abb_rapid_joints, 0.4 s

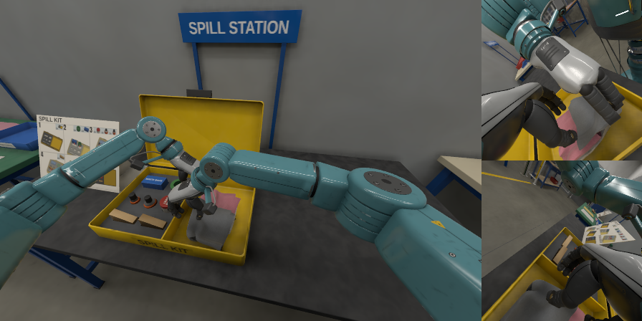R joints 90 -9 -88 75 86 -54 -7, 411 211 126, -1 0 -100, 2 100 0, 44, tips 15 18 124, 21 76 125, 4 76 125. L joints 70 49 -52 93 101 -83 -53, 490 211 142, 1 0 -100, 2 100 0, 44, tips 15 -17 124, 21 -77 125, 4 -76 125. Torso joints 282. Base. Camera 164 15 531, 79 14 -60, 17 -99 0
T_ROB_R: MoveAbsJ [90.3,-8.6,-87.8,74.7,86.0,-54.5,-7.2], vmax, fine, tool0;
T_ROB_R: g_MoveTo 43.6;
T_ROB_R: Set_thumb [15.2,17.7,123.9];
T_ROB_R: Set_index [21.3,76.5,125.4];
T_ROB_R: Set_middle [3.8,76.0,124.9];
T_ROB_L: MoveAbsJ [69.7,48.7,-52.3,93.4,101.1,-83.0,-52.8], vmax, fine, tool0;
T_ROB_L: g_MoveTo 43.9;
T_ROB_L: Set_thumb [15.2,-17.4,124.3];
T_ROB_L: Set_index [21.1,-76.6,125.4];
T_ROB_L: Set_middle [4.1,-76.0,125.2];
Set_torso [281.7];
Set_base [0.0,0.0,0.0];

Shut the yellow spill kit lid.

T_ROB_R: MoveAbsJ [90.3,-8.2,-87.6,75.2,86.2,-54.7,-7.2], vmax, fine, tool0;
T_ROB_R: g_MoveTo 46.8;
T_ROB_R: Set_thumb [15.2,15.7,123.9];
T_ROB_R: Set_index [21.3,76.8,125.3];
T_ROB_R: Set_middle [3.8,78.1,124.9];
T_ROB_L: MoveAbsJ [69.9,48.4,-52.4,93.1,101.3,-83.3,-52.6], vmax, fine, tool0;
T_ROB_L: g_MoveTo 47.1;
T_ROB_L: Set_thumb [15.2,-15.4,124.3];
T_ROB_L: Set_index [21.1,-77.6,125.4];
T_ROB_L: Set_middle [4.1,-78.0,125.2];
Set_base [0.0,-0.1,0.0];
